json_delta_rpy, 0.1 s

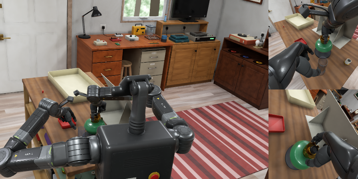R 555 38 156, 0 1 -100, 86 -50 0, 65, tips 15 7 125, 24 86 126, 7 86 126, -9 40 66, -21 39 60. L 437 175 190, -9 -53 -84, -98 17 0, 38, tips 15 -10 124, 15 -83 126, 6 -44 74, -10 -41 66, -22 -39 60. Base. Camera -918 390 1049, 84 -33 -42, -32 -94 10

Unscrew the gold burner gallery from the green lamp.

{"right": {"position": {"x": -0.8, "y": 0.1, "z": 0.1}, "rotation": {"roll": 0.1, "pitch": 0.2, "yaw": -7.6}, "grip": 0.55}}
